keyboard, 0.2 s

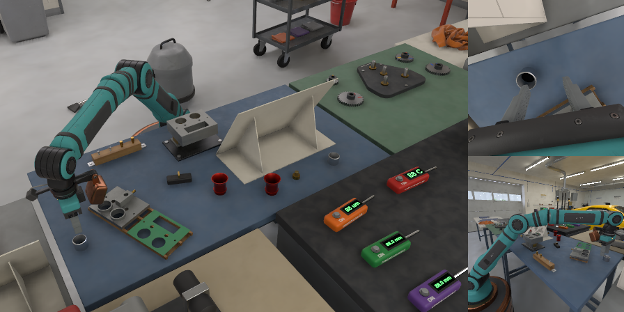R -470 962 902, 0 100 1, -49 -1 87, 56. Base. Camera 1030, 0 62 78, 100 0 0

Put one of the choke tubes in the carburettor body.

> d8 f1 s20 k1 e3
